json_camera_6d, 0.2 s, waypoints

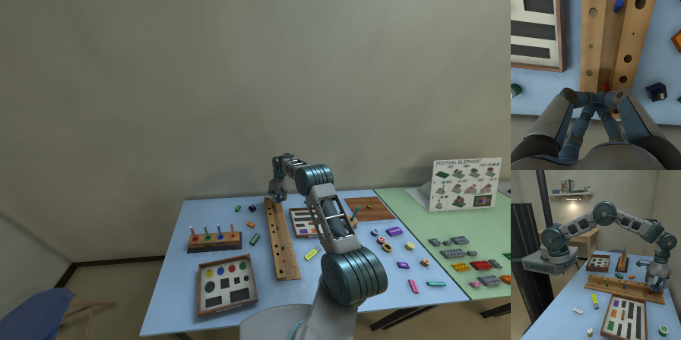R 124 172 987, 0 79 62, -82 -35 46, 2, tips 0 -11 157, 11 0 157, 0 11 158, -10 0 158. Base. Camera 1569, 0 -79 -61
{"arm": {"position": [0.124, 0.172, 0.987], "rotation": [-0.578, 0.503, -0.643, -0.816, -0.354, 0.457], "gripper": 0.002, "thumb": [0.000, -0.011, 0.157], "index": [0.011, 0.000, 0.157], "middle": [0.000, 0.011, 0.158], "ring": [-0.010, 0.000, 0.158]}, "base": [0.000, 0.000, 0.000]}

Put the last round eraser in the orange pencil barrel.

{"arm": {"position": [0.092, 0.168, 0.945], "rotation": [-0.578, 0.501, -0.644, -0.816, -0.352, 0.458], "gripper": 0.000, "thumb": [0.000, -0.006, 0.155], "index": [0.003, 0.000, 0.153], "middle": [0.000, 0.001, 0.153], "ring": [-0.001, 0.000, 0.153]}, "base": [0.000, 0.000, 0.000]}
